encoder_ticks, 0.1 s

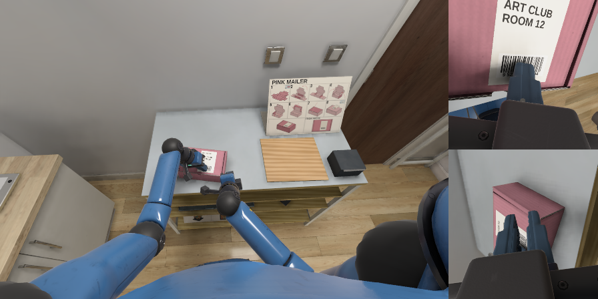R joints -36 -12 111 -37 -67 127, 470 -86 140, 73 -15 -66, -68 -12 -72, 13. L joints -12 19 73 26 -83 -2, 557 18 84, 6 -45 -89, -24 -87 43, 0. Torso joints 823. Base. Head -8 56. Camera 100 -10 887, 56 -8 -82, -14 -99 0
1643,1910,3314,1632,1289,3496,13,1914,2268,2880,2339,1099,2024,0,823,0,0,2048,1956,2681

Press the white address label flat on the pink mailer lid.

1652,1916,3318,1641,1257,3457,13,1914,2269,2870,2339,1105,2021,0,822,0,0,2048,1956,2681
